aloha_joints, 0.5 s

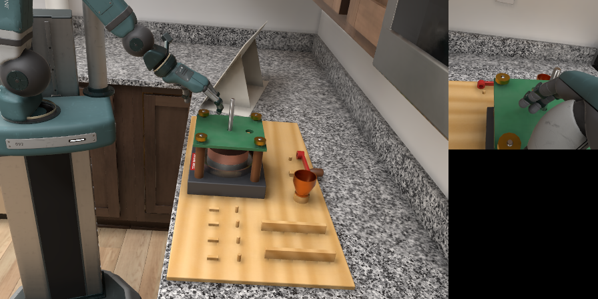R joints -75 -4 143 -7 42, 139 432 1111, -32 39 -87, 73 68 4, 86, tips 15 -3 125, 24 96 126, 6 100 125. Torso joints 700. Base. Camera 1142 134 1556, -82 30 -49, 31 95 8
[-1.313, -0.067, 2.498, -0.126, 0.736, 0.90, 0.015, -0.003, 0.125, 0.024, 0.096, 0.126, 0.006, 0.100, 0.125, 0.700, 0.000, 0.000, 0.000]

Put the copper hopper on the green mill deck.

[-1.269, -0.133, 2.252, 0.226, 0.711, 0.63, 0.015, 0.017, 0.124, 0.023, 0.085, 0.126, 0.006, 0.086, 0.125, 0.700, 0.000, 0.000, 0.000]
